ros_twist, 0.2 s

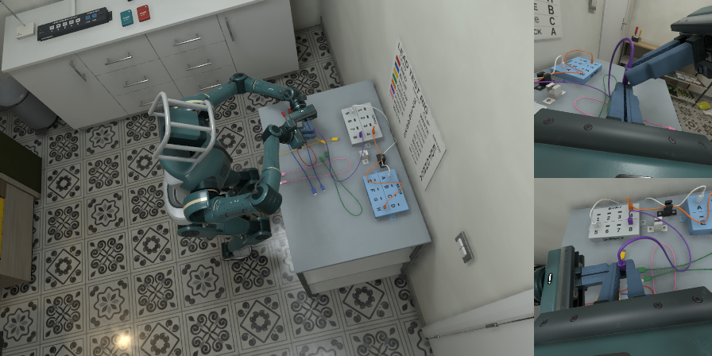R 508 7 182, 73 17 -66, 20 -98 -3, 12. L 516 20 152, 19 -98 -7, -98 -19 1, 1. Base. Camera 402 -819 1699, -6 41 -91, 97 -20 -16

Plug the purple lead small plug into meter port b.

right_twist: {linear: {x: 0.000, y: 0.001, z: -0.001}, angular: {x: 0.02, y: -0.01, z: -0.01}}
right_gripper: {position: 0.000}
left_twist: {linear: {x: 0.000, y: 0.000, z: 0.000}, angular: {x: 0.00, y: 0.00, z: 0.00}}
left_gripper: {position: 0.000}
cmd_vel: {linear: {x: 0.000, y: 0.000}, angular: {z: 0.00}}
